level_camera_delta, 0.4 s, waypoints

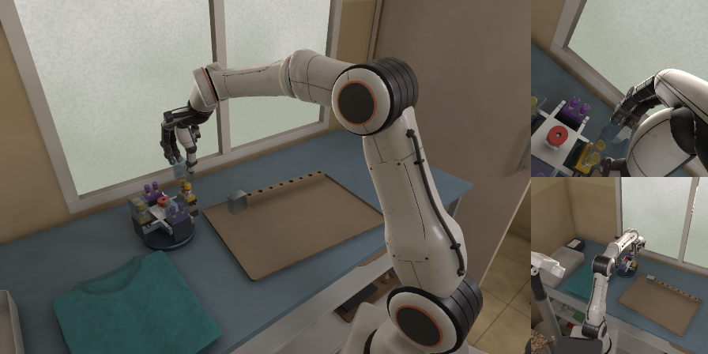R -237 483 871, -2 100 2, -71 -3 71, 52, tips 21 30 176, 33 102 178, 9 103 178, -14 60 80, -31 59 73. Base. Camera 709, 1 52 85, 100 -1 0

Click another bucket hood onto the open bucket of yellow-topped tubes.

R500521500500500500486t503533492i498482496m499483495r500500500l501500501 B500500500
